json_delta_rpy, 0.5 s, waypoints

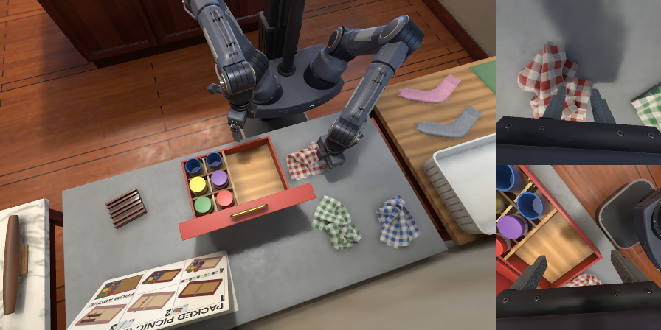R 331 -320 1011, 0 1 -100, -82 57 1, 100. L 488 -52 856, 0 1 -100, 100 1 0, 38. Base. Camera 759 -421 1730, -37 10 -93, 29 96 -2

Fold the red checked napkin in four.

{"right": {"position": {"x": 0.0, "y": 0.3, "z": 0.0}}, "left": {"position": {"x": 0.7, "y": -3.6, "z": -33.1}, "rotation": {"roll": -0.2, "pitch": -0.1, "yaw": 0.0}}, "base": {"forward": 0.0, "left": 0.1, "turn_left": 0.0}}
